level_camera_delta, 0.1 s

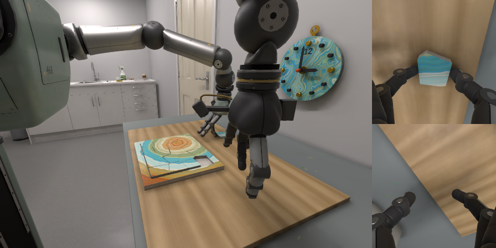R 104 178 255, 0 100 1, 10 -1 99, 54, tips 0 -37 145, 23 101 130, 0 35 147, -23 99 132. L 155 272 693, 0 100 -1, 96 1 29, 45, tips 0 32 145, 23 -100 132, 0 -30 147, -23 -103 129. Base. Camera 305, -1 31 95, 100 2 0

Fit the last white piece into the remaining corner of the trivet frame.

R500500500500500500501t500499500i500502499m500500500r500503497 L500499500500500500483t500495500i500497497m500506500r500501501 B500500500
